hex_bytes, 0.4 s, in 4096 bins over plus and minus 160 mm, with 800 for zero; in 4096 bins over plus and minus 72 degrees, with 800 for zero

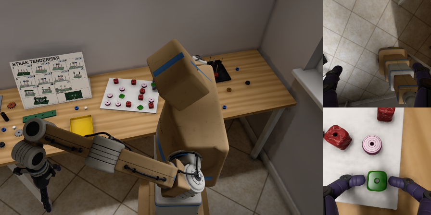R -41 1326 1290, -47 88 0, 0 0 100, 38, tips 0 -28 130, 0 26 130. L -366 915 385, 0 100 0, -2 0 100, 126, tips 0 75 146, 0 -74 147. Base. Camera 1336, 1 77 64, 100 -1 0

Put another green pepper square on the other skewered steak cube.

7FF804803800800800E1280085A7E28007767D2800800800800800800000800800800800800800800800800
